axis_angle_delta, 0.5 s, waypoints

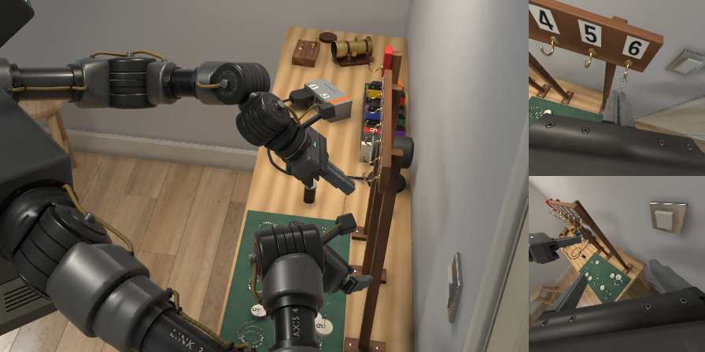R 502 -340 1189, 81 24 -54, 12 -96 -24, 110. L 667 -184 1167, 60 -50 -63, -64 -77 -1, 2. Camera -297 -1083 2112, 53 62 -58, 79 -61 6

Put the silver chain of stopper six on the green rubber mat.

right position: 0.0 0.0 0.0
left position: 0.7 -0.8 7.9; rotation: -0.73 0.64 0.23 0.1; gripper: 0.0
